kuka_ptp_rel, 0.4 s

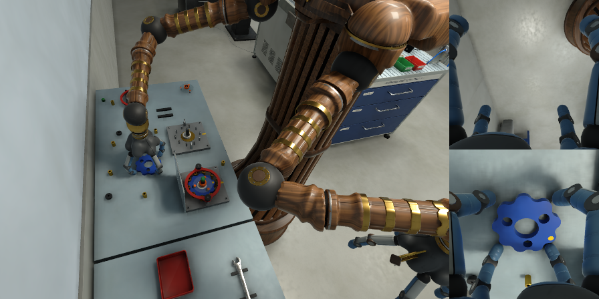R joints 34 73 -105 95 71 -77 -44, 659 -93 869, 0 0 -100, -35 94 0, 117, tips 0 -68 179, 68 0 179, 0 68 179, -68 0 179. L joints 16 75 82 127 -82 -106 -20, 212 687 1110, 0 0 -100, 50 -87 0, 195, tips 0 110 179, 110 0 179, 0 -110 179, -110 0 179. Torso joints 424. Base. Camera 744 600 1763, -37 -53 -77, -87 48 9

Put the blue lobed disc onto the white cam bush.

R: PTP_REL {A1 -0.01, A2 0.12, A3 -0.04, A4 0.04, A5 0.11, A6 0.04, A7 0.04}
R: GRIP(107.0)
R: SET_thumb({thumb_x 0.0, thumb_y 5.0, thumb_z 0.0})
R: SET_index({index_x -4.7, index_y 0.0, index_z 0.0})
R: SET_middle({middle_x 0.0, middle_y -5.4, middle_z 0.0})
R: SET_ring({ring_x 4.5, ring_y 0.0, ring_z 0.0})
L: PTP_REL {A1 0.01, A2 0.04, A3 -0.07, A4 0.00, A5 -0.08, A6 -0.03, A7 -0.01}
